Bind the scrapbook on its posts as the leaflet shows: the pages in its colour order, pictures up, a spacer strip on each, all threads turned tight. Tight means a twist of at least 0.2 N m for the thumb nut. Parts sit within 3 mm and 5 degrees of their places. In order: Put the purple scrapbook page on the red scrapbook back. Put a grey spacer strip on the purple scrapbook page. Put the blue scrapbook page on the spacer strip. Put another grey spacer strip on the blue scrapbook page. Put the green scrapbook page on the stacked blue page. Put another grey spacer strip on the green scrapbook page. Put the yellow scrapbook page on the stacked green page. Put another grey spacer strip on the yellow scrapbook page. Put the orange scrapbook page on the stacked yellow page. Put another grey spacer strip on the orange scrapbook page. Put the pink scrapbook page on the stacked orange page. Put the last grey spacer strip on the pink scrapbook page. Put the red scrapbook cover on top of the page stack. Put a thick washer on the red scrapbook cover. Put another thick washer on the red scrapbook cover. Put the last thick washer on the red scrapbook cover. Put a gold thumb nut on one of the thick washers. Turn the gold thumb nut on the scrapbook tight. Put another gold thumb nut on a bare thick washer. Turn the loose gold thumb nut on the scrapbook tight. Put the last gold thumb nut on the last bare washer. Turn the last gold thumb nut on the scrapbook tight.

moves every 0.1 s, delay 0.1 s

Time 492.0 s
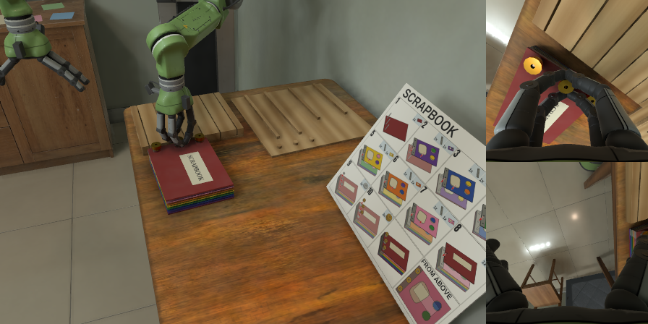C537 R375621476500600500600500505126t518400627i518603629m482601629r482397628e393565551 L455654474500600500573500568000t519503646i518492647m482495647r482506647e484579545

L500500501500557500500i500510496m500508496r500491496
L500499502500558500500t499493497i500514494m500513494r500486494
L500499502500557500500
L500500502500557500500i500514494
L500499502500557500500i500512495m500512495
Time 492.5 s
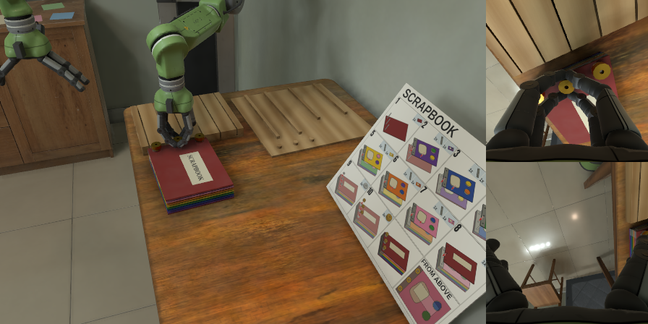C537 R375621476500600500600500505126t518400627i518603629m482601629r482397628e393565551 L455654474500600500598500481000t519504646i518492647m482495647r482506647e484582545

L500499502500557500500t500493497m500511495r500487495
L501500502500557500500t500494497i500511495m500510495r500488495
L501500502500558500500
L501500502500557500500r500489495
L501500502500557500500r500488494
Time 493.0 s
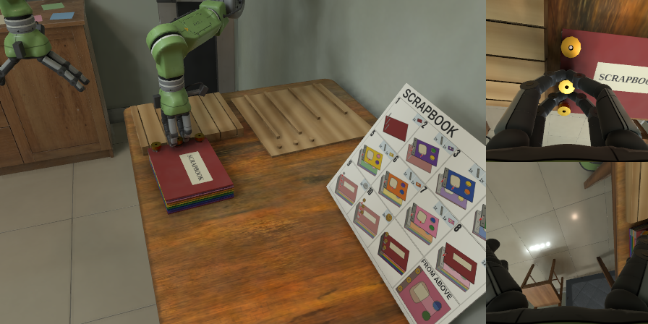C537 R374621476500600500600500505126t518400627i518603629m482601629r482397628e393565551 L455654474500600500524500403000t519504646i518492647m482495647r482507648e484586546

L501500502500557500500
L501500502500557500500t500497498i500507497m500505497r500492496
L501499502500554500500t500505499i500499498m500497499r500501498
L501499502500535500500t500509500i500494499m500491500r500506499
Lt499509501r500507500
